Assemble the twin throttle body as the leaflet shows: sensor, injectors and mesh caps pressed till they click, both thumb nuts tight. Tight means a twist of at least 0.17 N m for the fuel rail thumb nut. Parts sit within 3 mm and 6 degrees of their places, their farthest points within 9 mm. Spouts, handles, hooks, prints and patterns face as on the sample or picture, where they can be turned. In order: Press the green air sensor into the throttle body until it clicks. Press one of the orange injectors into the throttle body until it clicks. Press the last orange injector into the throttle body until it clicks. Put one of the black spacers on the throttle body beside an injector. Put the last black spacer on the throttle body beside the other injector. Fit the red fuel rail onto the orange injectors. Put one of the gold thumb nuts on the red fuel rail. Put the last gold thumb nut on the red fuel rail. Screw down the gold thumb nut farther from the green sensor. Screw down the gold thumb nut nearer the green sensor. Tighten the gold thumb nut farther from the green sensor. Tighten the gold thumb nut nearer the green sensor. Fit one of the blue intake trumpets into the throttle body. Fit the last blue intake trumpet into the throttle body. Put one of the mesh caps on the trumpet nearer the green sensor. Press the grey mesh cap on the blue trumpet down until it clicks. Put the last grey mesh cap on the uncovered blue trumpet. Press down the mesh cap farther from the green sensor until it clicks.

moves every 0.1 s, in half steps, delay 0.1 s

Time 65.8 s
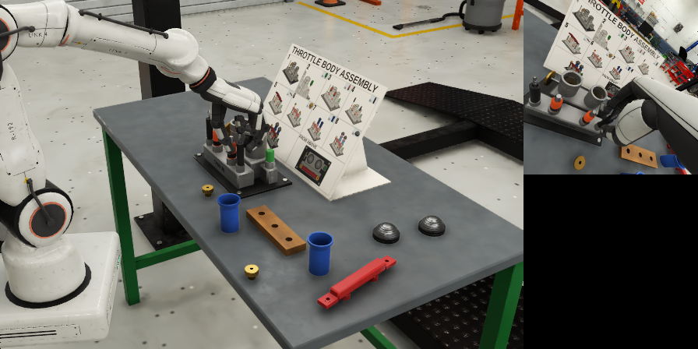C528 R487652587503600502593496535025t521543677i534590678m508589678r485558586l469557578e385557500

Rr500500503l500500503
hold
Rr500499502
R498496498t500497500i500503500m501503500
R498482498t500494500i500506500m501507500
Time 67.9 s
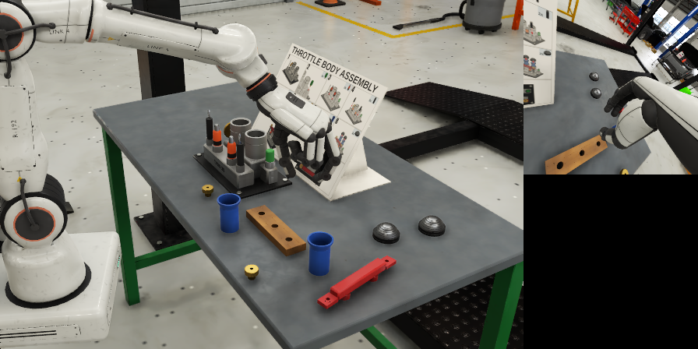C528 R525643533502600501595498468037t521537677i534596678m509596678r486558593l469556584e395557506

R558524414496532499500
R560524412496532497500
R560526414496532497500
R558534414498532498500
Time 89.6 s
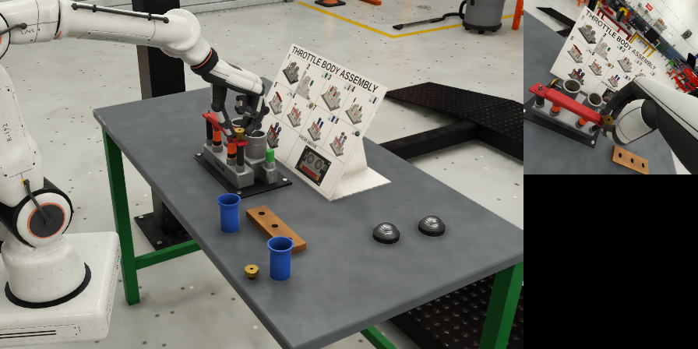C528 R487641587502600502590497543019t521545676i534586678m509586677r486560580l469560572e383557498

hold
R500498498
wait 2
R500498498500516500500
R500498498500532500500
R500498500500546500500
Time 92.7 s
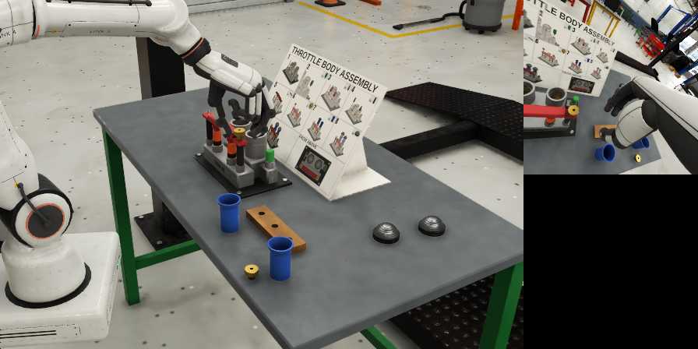C528 R489631564503600502600497499040t521536677i534597678m509597678r486557594l470556584e374559492

R506502434498536500500
R507502432498538500500
R506504434496536501500
R506504434496536501500
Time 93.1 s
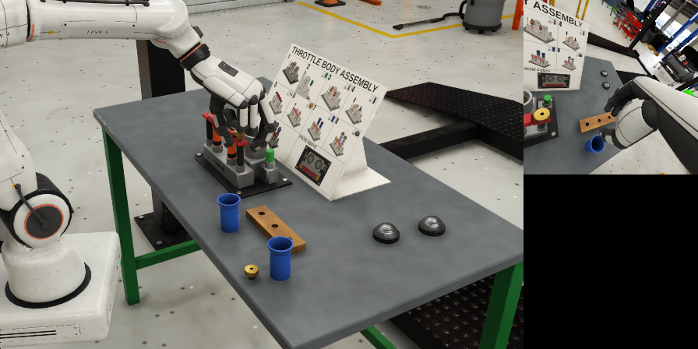C528 R491631547503600501595497468040t521536677i534597678m509597678r486557594l470555584e372559492

R506506434498536502500
R504506434498538502500
R504508434496538501500
R506510434496536501500
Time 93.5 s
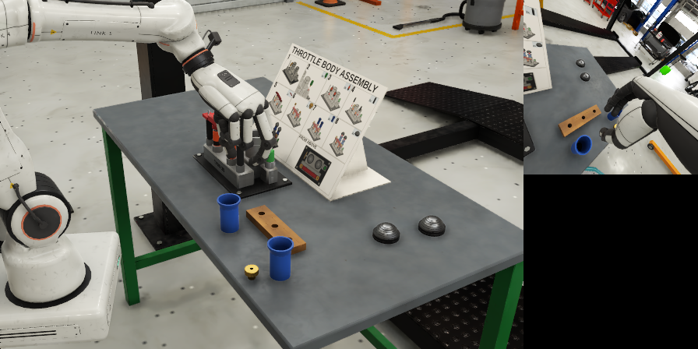C528 R492632535502600500584498446040t521536677i534597678m509597678r486557594l470555584e372559493

R506512434498536502500
R506512434498536502500
R506516434498536502500
R506520434498536500500
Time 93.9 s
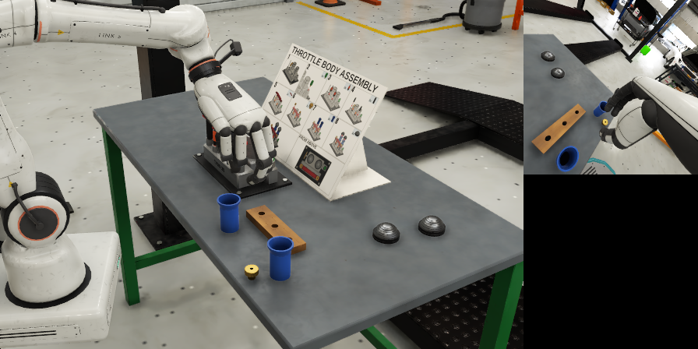C528 R493635520501600499566498425040t521536677i534597678m509597678r486557594l470555584e374558497

R506526434496536499500
R506536434498538502500
R507552440498534502500
R506576448498530502500
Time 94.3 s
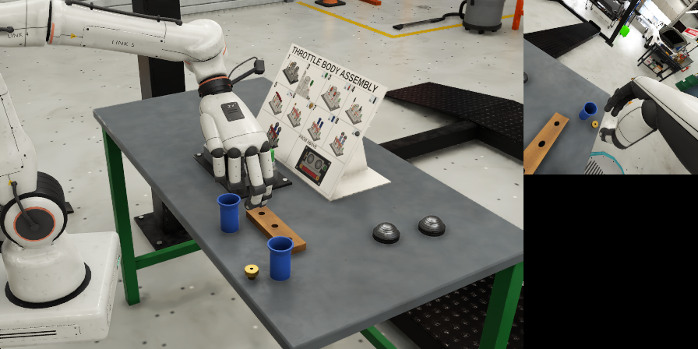C528 R494640506501600499543499410040t521536677i534597678m509597678r486557594l470555584e379557501

R504592460498522502500
R502598476498512500500
R499586492
R498564500
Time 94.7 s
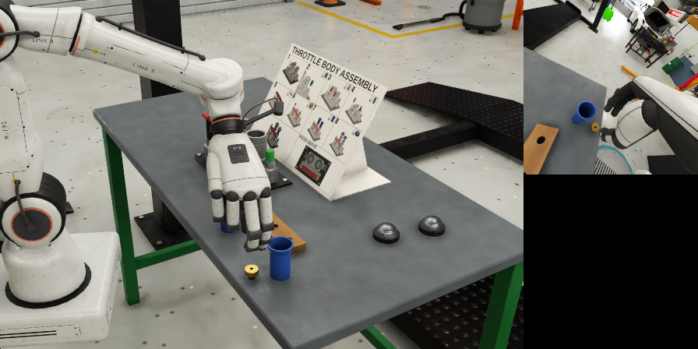C528 R495661497499600498527498404040t521536677i534597678m509597678r486557594l470555584e391557505

R500538500498500500500
R498518500
R498504500
hold
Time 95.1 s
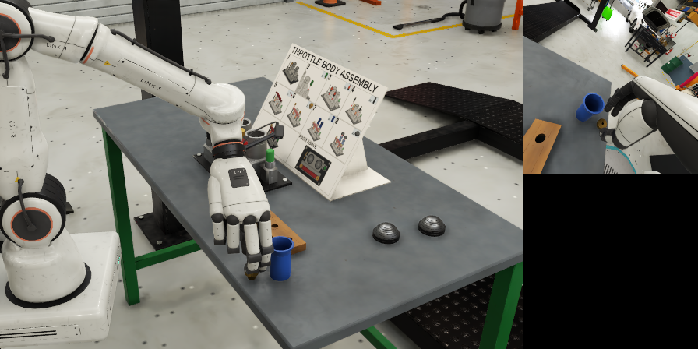C528 R495669497499600497527497404040t521536677i534597678m509597678r486557594l470555584e394557506

hold
R500510500
R500520502500500498500
R500524502
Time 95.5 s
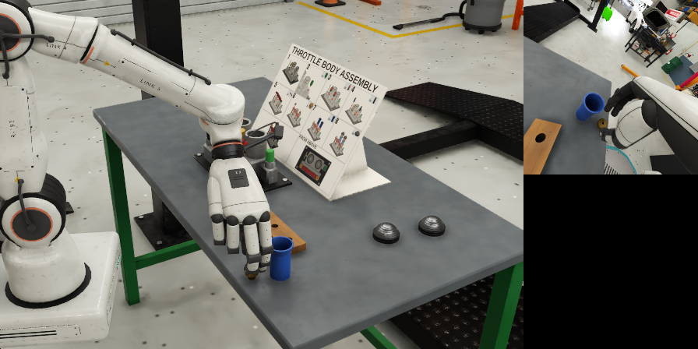C528 R495669497500600497527497404040t521536677i534597678m509597678r486557594l470555584e394557506

R500522500
R500518500
R500514500
hold
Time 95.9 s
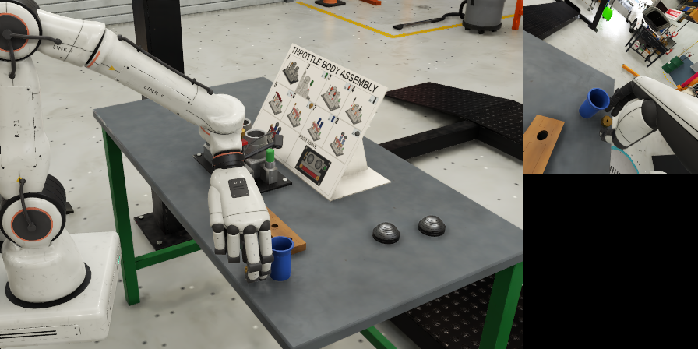C528 R495675498500600497527497404040t521536677i534597678m509597678r486557594l470555584e397557506

R498502498
hold
Rt501506500i500494500m500495500
R500498500
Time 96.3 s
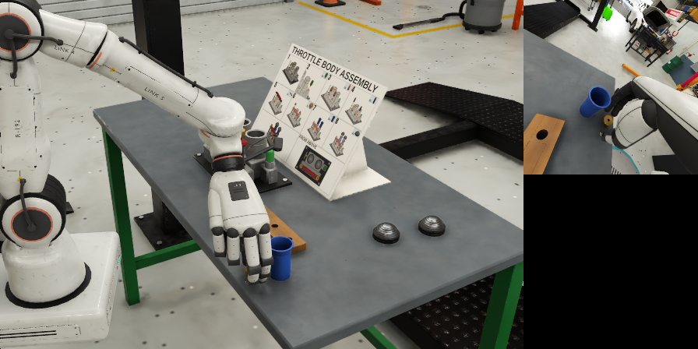C528 R495676498500600497527497404040t521536677i534597678m509597678r486557594l470555584e397557507

Ri500494500
Rt500505500i500494500m500495500
Rt500504500i500494500
Rt500505500i500494500m500495500
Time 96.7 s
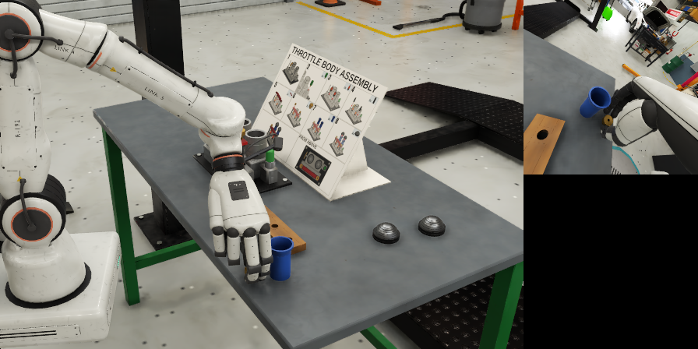C528 R495676498500600497527497404027t522543677i534590678m509592678r486557594l470555584e397557507

Rt500499500i500494500m500495500
Ri500499499m500499500
Rt500505498i499497498
Rt501511498i499497499m500499499r500501496l500501497
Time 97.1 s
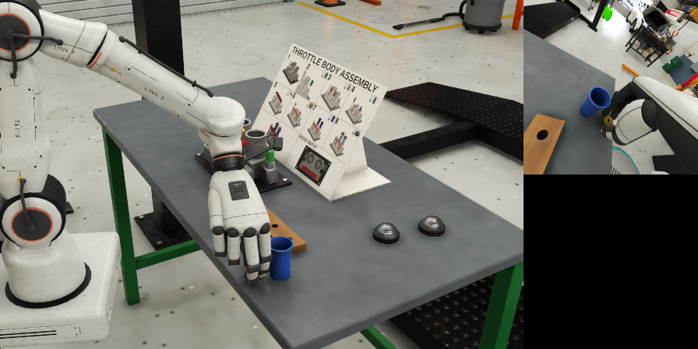C528 R495675498500600497527497404022t521542677i534584679m509587678r486557594l470555584e397557507

Rt501513497i499495499m500497498r500500496l501501496
Rm499496498r500500496
Ri499493498m499495498r500500496l501501496
Rr500500496
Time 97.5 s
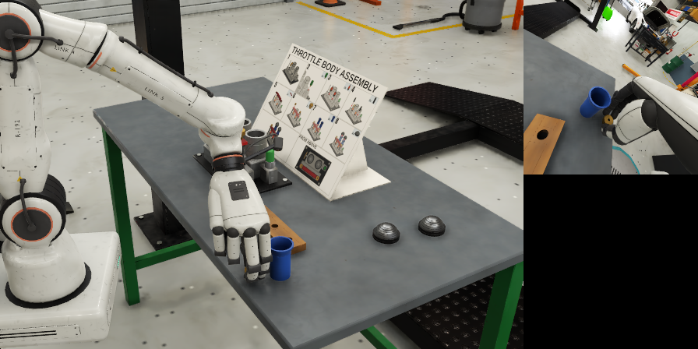C528 R495676498500600497527497404019t521546677i534586679m509588678r486557590l470556581e397557507

Rr500501496l500501497
Rr500501496l500501497
hold
R498488500r500501496l500501497
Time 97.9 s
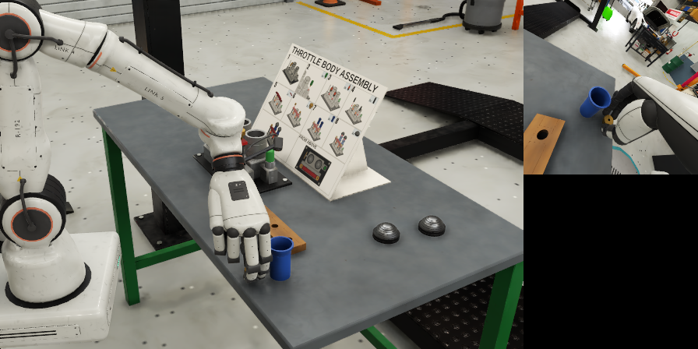C528 R495676498500600497527497404019t521546677i534585678m508587677r486558585l470558577e397557507

R498470498
R498444500r499501497l500501497
R498418502
R496400510500494500500r499502498
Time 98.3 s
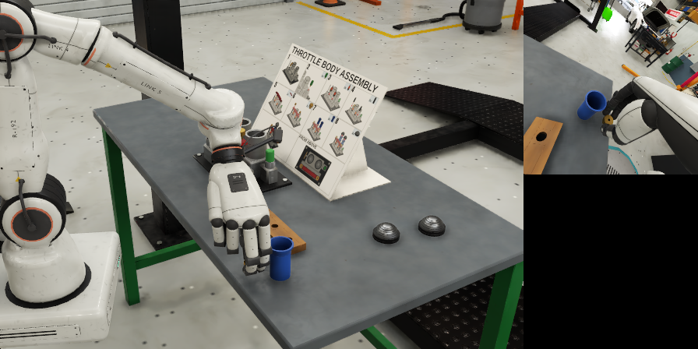C528 R495667498501600497527497404019t521546677i534585678m508587677r486559581l469559573e391557505

R495396521500488500500
R490402539500480502500
R485420556500470502500
R482440566500464500500
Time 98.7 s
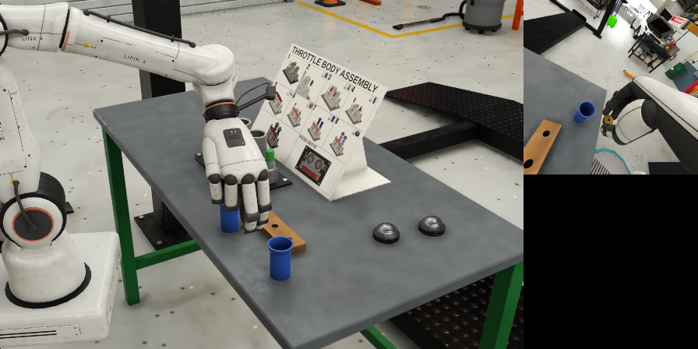C528 R494647503501600497535497406019t521546677i534585678m508587677r485560579l469559572e382557502

R481456568502464500500
R483468570502462500500
R483474570502462500500
R483478570502462500500
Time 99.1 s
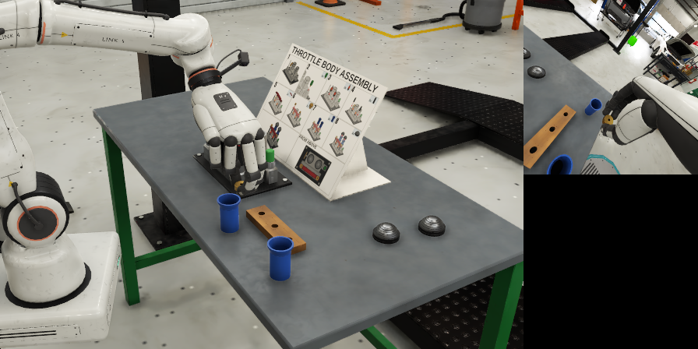C528 R490636520502600497562496422019t521546677i534585678m508587677r485560579l469559572e373559495

R483482568502462500500
R483484570502462500500
R483486570502462500500
R483488570504462503500
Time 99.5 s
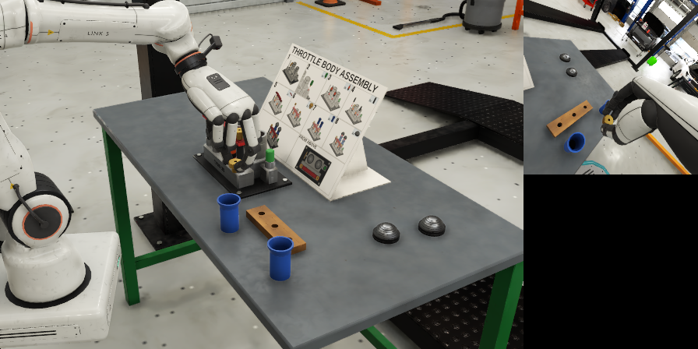C528 R487632533503600497580496440019t521546677i534585678m508587677r485560579l469559572e371560491

R483488570504462503500
R485490571502462500500
R483490570502462500500
R483492570504462501500
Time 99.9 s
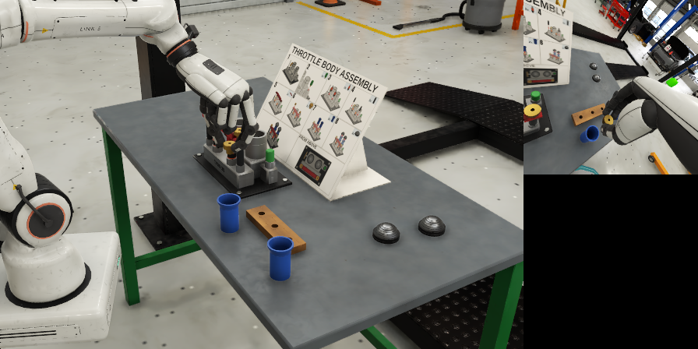C528 R483630549503600498594496465019t521546677i534585678m508587677r485560579l469559572e371560488

R483492570504462501500
R483494568504462501500
R483494568504462501500
R485494571502462500500
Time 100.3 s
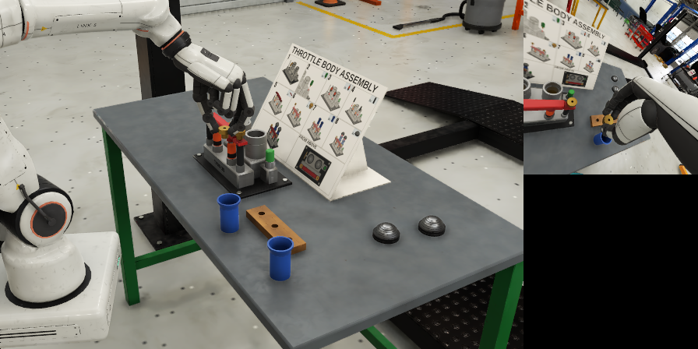C528 R479628564503600499600497493019t521546677i534585678m508587677r485560579l469559572e373560486

R485494572502462500500
R483496570504462501500
R483496568504462501500
R483496570504462501500
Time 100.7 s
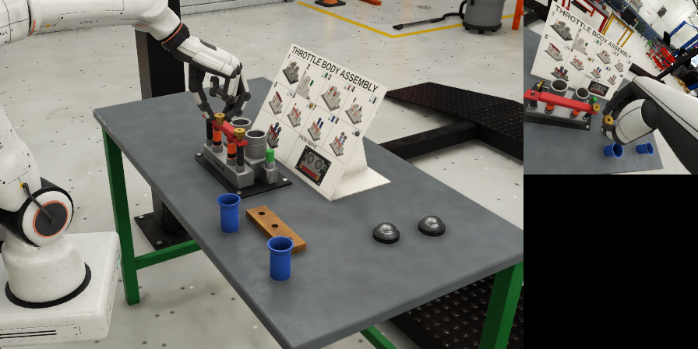C528 R476627579503600500598497521019t521546677i534585678m508587677r485560579l469559572e376559488

R483498570504462501500
R483498570504462501500
R485498569502462500500
R485500571502462500500
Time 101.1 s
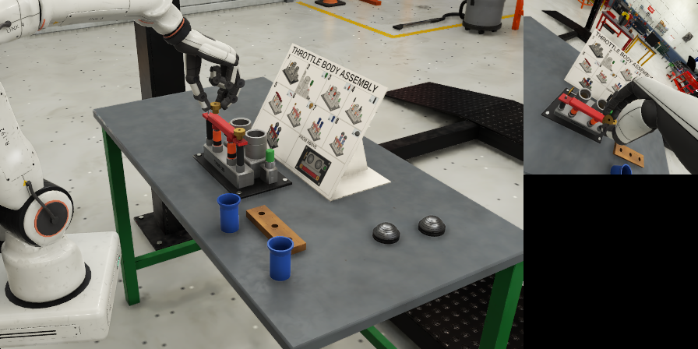C528 R472626595502600501588497548019t521546677i534585678m508587677r485560579l469559572e380558492

R483502570504462501500
R483504570504462501500
R483506570504462501500
R485514569504464503500
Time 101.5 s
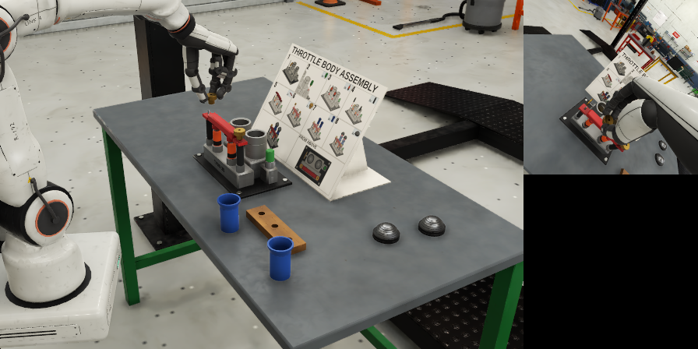C528 R468626610502600501570498571019t521546677i534585678m508587677r485560579l469559572e386557499

R486524565504466503500
R488532549504474501500
R492536525504486501500
R497530506
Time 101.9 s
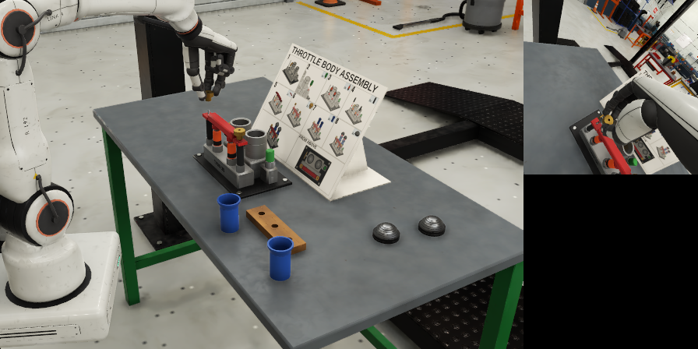C528 R465631624501600502551498586019t521546677i534585678m508587677r485560579l469559572e392557507

R500514500
hold
R500498498500500500500i498493498r500501500
hold
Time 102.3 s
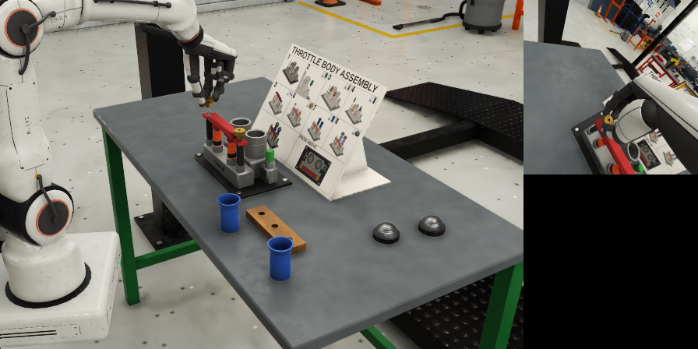C528 R465635625501600503549497587019t521546677i534585678m508587677r485560579l469559572e393557508

hold
R498502498
R500506498
R500508500502500500500
R500510500
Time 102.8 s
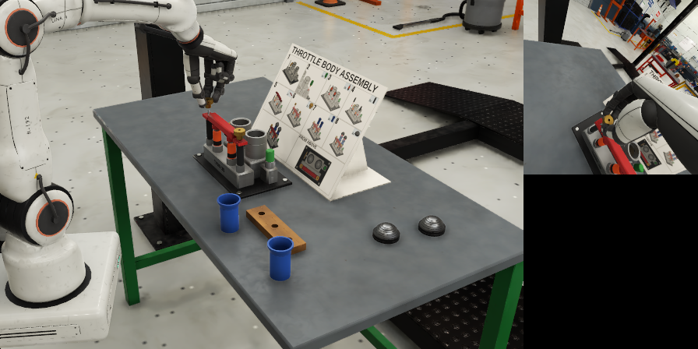C528 R465636625501600503549497587019t521546677i534585678m508587677r486561580l469559572e393557509

R500510498
R500510498
R500510498
R500510498
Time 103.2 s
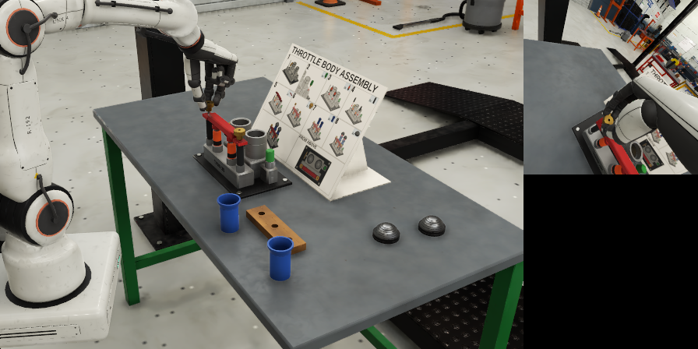C528 R465639625501600503549497587019t521546677i534585678m508587677r486561580l469559572e394557509

R500508498
R498508498
R498508498
R500498498
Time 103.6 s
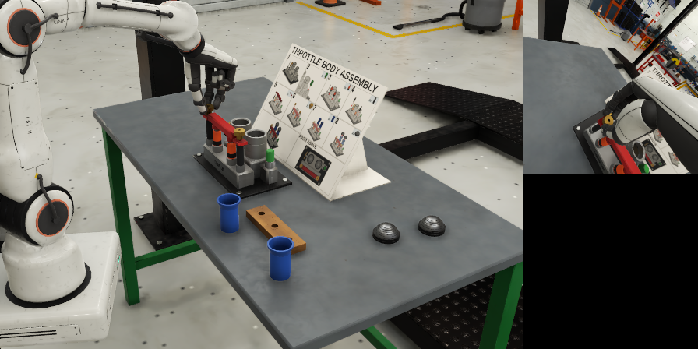C528 R465641625501600504549497587019t521546677i534584678m508587677r486561580l469559572e394557509

hold
hold
hold
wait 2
R500498498500516500500
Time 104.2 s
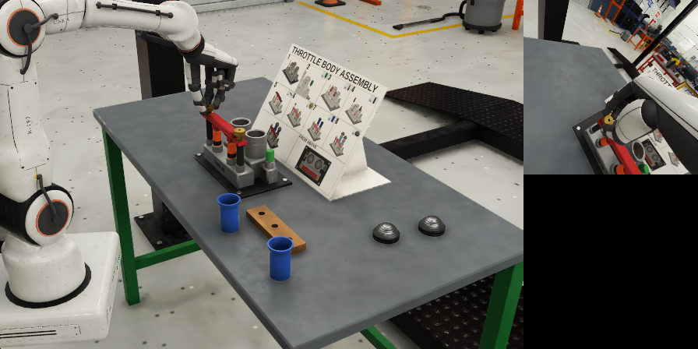C528 R465641625501600503549497587019t521546677i534584678m508587677r486561580l469559572e394557509

R498498498500532500500
R498498498500540500500
R500498498500542500500
R500498498500544500500
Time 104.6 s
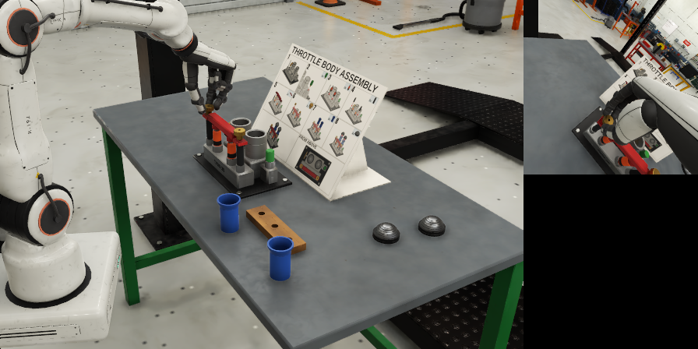C528 R465641625501600503569497573019t521546677i534584678m508587677r486561580l469559572e393557509

R500498498500540498500
R500498498498528498500t501507498i499496498m500498499
R500500498498492500500t500502500i500499500m500499500
R500500498498462500500t500499500i500501500m500501500
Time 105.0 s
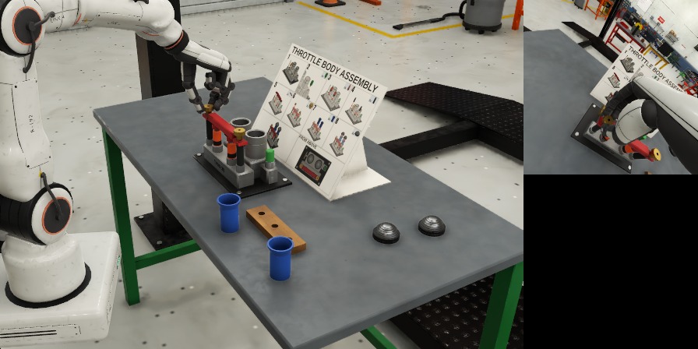C528 R465641625502600503581497558020t521545677i534585678m508587677r486561580l469559572e393557510

R501498496500452500500t500499500i500501500m500502500
R498500498500452500500t500498500i500502500m500502500
R500500498502454500500t500497500i500502500m500503500
R500498498502464500500t500495500i500508500m500506500r500499502l500499502
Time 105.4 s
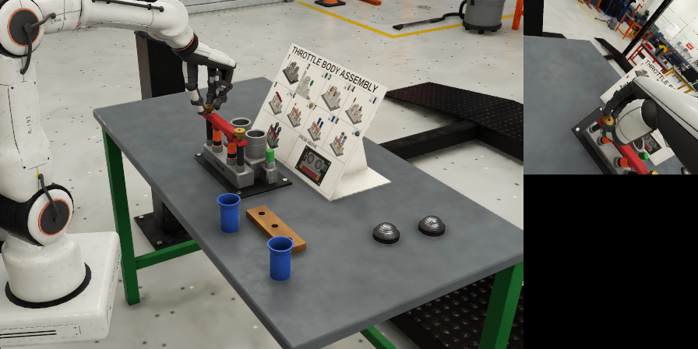C528 R465641625501600502559498580024t521543677i534587679m508589678r486561580l469559572e393557509

R502496498502482500500t500497500i500506500r500499505l501496504
Rm500502500r500498505l500498506
R500498498502500502500r500498509l501499504
Rl501499508
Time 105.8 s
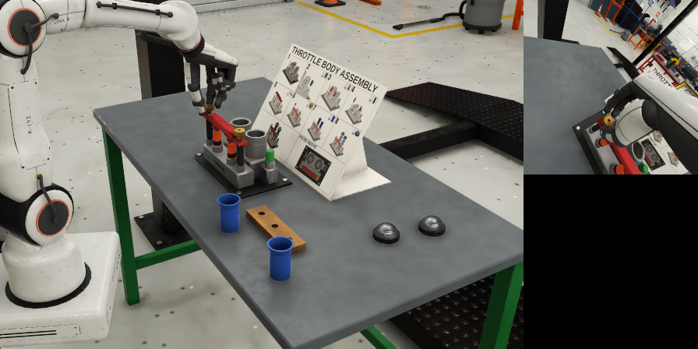C528 R465641625501600503549497587033t521540677i534593679m508594678r486559585l469557577e394557509

Rr500499507
R498492498r500500503
R498478498r500500502
R498466498
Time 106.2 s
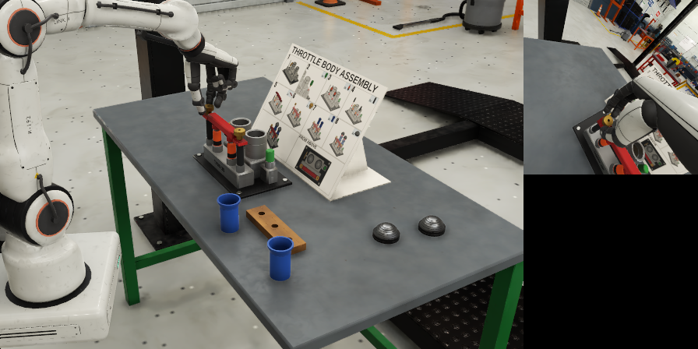C528 R465639625500600503549497587033t521540677i534593679m508594678r486558593l470555584e394557509

R498464498r500499501
R498472498
R500486498
R500496498
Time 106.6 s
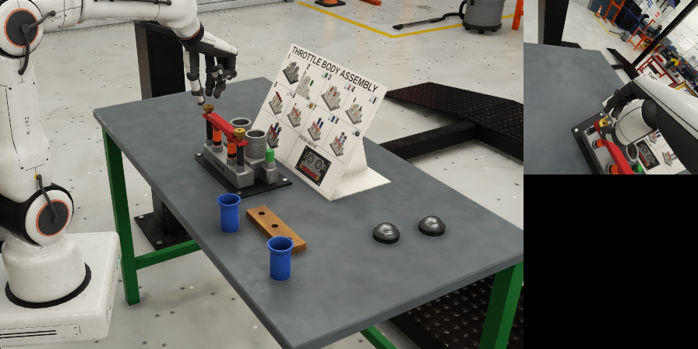C528 R465633625500600503549497587033t521540677i534593679m508594678r486557594l470555584e393557508

hold
hold
Rt504502500i500504500
Rt536518497i502531501m501516505r500500503l500500502
Rt564544480i504570490m501545507r498510544l500498516
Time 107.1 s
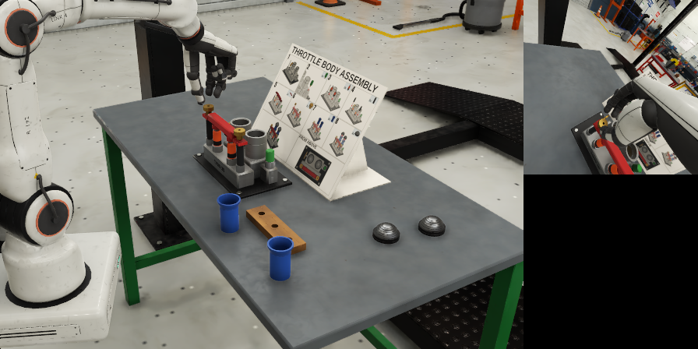C528 R465633625500600503549497587033t524541677i534596679m508594678r486557594l470555584e393557508

Rt566568457i503586473m499588492r492566577l491526554
Rt533579441i501574460m497600468r490629552l477586555
Rt495568444i500542469m497573463r492631503l472616517
Rt484539468m498533474r496582469l479587485
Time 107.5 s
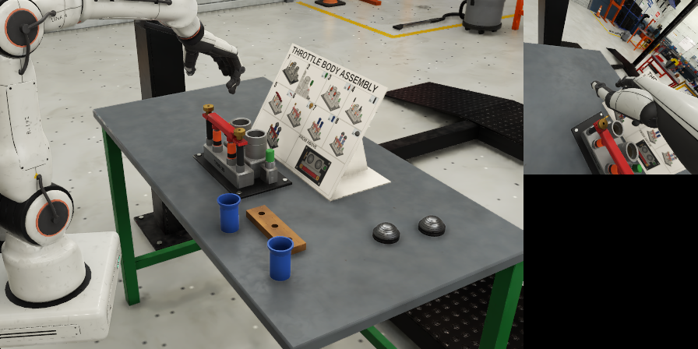C528 R465633625500600503549497587050t596631616i538698643m507707656r476675663l447634647e393557508

Rt487513491i499498503m499503497r500516489l495536478
Rt496492508i492472525m499472520r500493505l500507493
Rt493472518i486428541m499405528r503440526l503480513
Rt480452518i488389532m501363483r507382498l514419518
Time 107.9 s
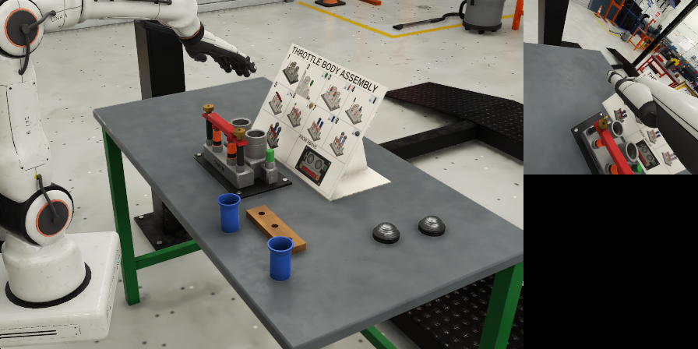C528 R465633625500600503549497587017t580635616i529672666m505676674r476679660l443666629e393557508

Rt462440505i496402513m503388441r509378448l524390479
Rt457445491i501439496m500445433r508426425l521415444
Rt471466491i499485496m500484467l515467449
Rt487486494i500493498m501497488l505496479
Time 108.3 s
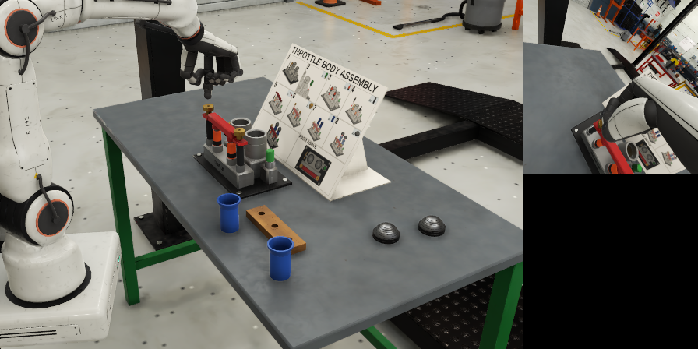C528 R465633625500600503549497587000t541572620i525573678m508563613r486557604l467555599e393557508

Rt497497498i500496499m500500494r500500495l501500493
R500494498t498497498l500501494
R502484498500504500500
R506482499500512500500t498498499r500500499
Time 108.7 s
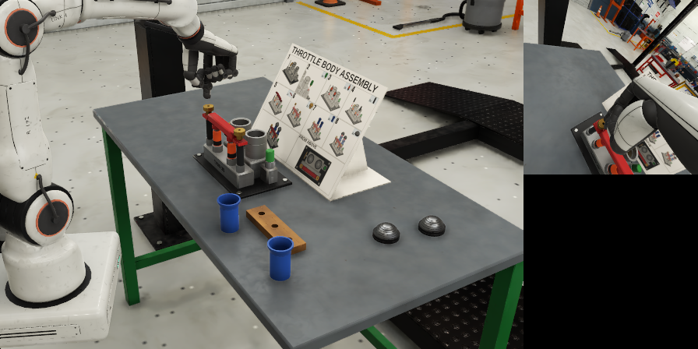C528 R465633625500600503550497587000t532564615i525569677m508562606r486557594l468555585e393557508

R508492501498522500500t498499499
R510506504498528500500
R514514504498530500500t499500500
R516518502498532500500
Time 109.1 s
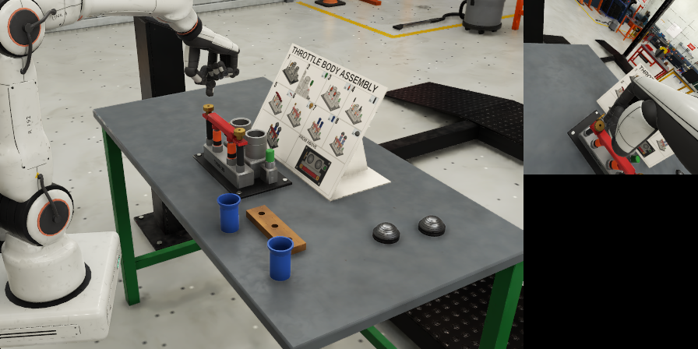C528 R468632626500600502564498577000t530563614i525568677m508562605r486557594l468555585e393557509

R516520502498532500500
R514518504498532500500
R514518504498530500500
R512518502498524500500
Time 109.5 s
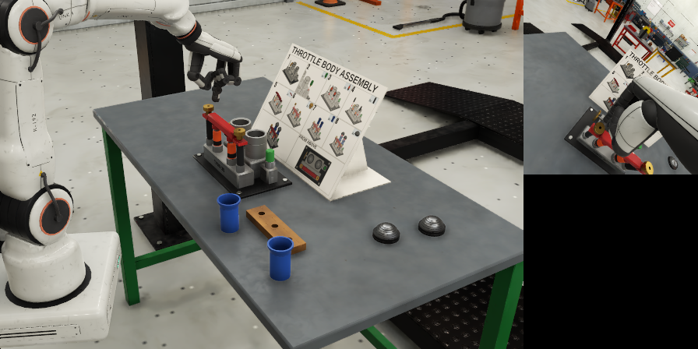C528 R471636627500600501581500559000t530563614i525568677m508562605r486557594l468555585e396557513

R508520501498516500500
R502514500500508500500
R500506498500504500500
hold
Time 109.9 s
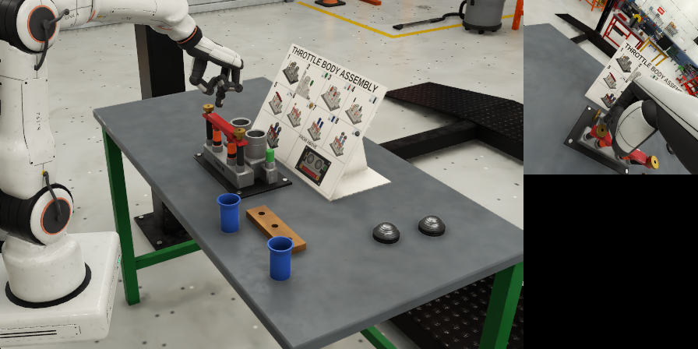C528 R472640628499600500587500550000t530563614i525568677m508562605r486557594l469555585e397558517

hold
hold
R493500481
R486502461
R484500457
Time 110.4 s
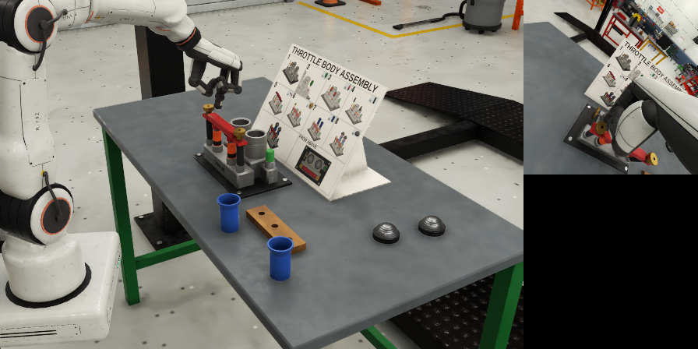C528 R471641624500600500587500549000t530563614i524569677m508562605r486557594l469555585e395557514

R482498463
R471498477498500500500i500498499
R464500496
R468502513
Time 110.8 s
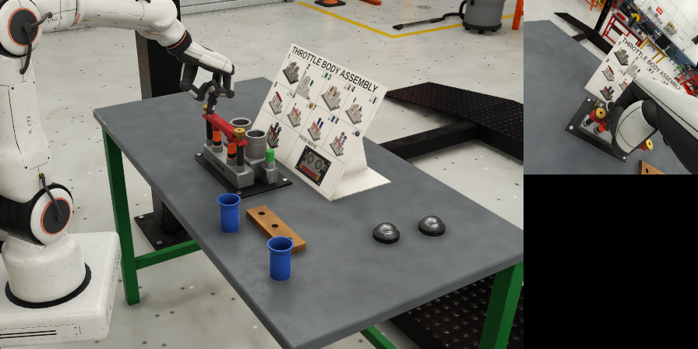C528 R466641619500600500587500549000t530563614i525568677m508562605r486557594l469555585e392557508

R474504526i500498500
R480502535
R488500537
R502500537i499506502
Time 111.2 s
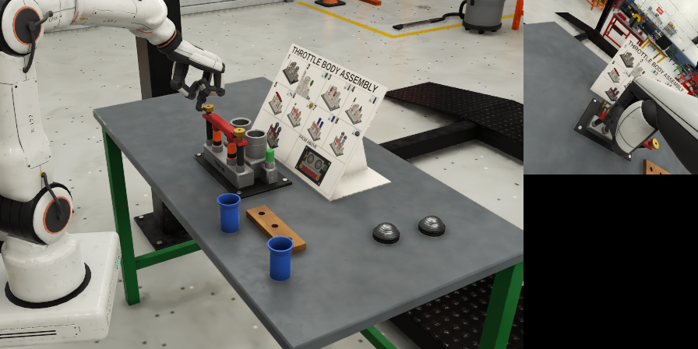C528 R461641625500600499587500549000t530562614i525563675m508562605r486557594l469555585e393557512

R515500533
R528500516i499505502
R535498499
R533496483i500502501
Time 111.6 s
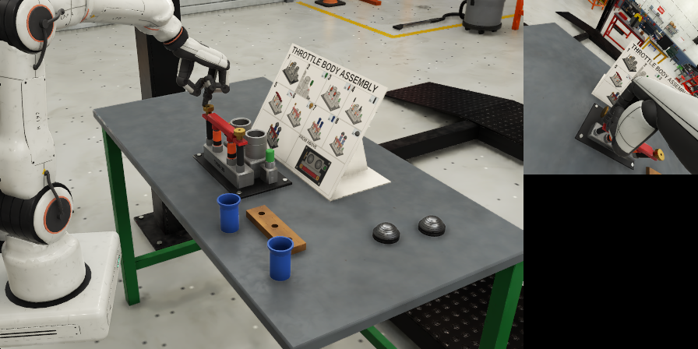C528 R465642630500600499587501549000t530563614i525567677m508562605r486557594l469555585e396557517

R527498472
R518498462i500497499
R510496461
R498494461i501495498
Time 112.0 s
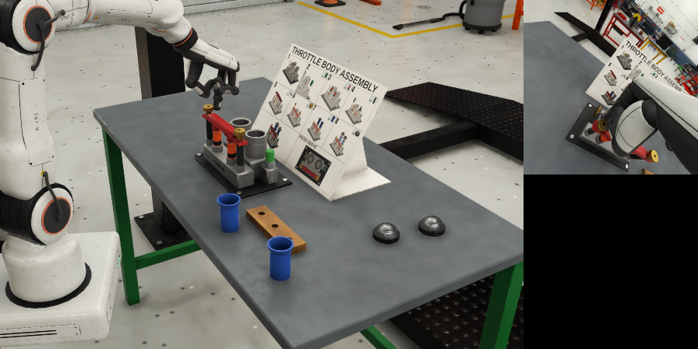C528 R470641625500600499587500549000t530563614i524571678m508562605r486557594l469555585e396557515

R483494465i501495499
R471498477
R464502494
R468504513i499502501
